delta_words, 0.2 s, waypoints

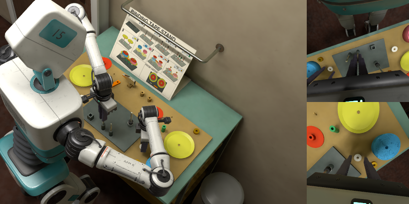R 118 1524 833, 0 100 0, 1 0 -100, 49. L -70 1453 920, 0 100 0, -64 0 77, 6. Base. Camera 1574, 9 82 57, 99 -11 0

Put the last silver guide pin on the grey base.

R right 0 L down 11 close 6 B500500500
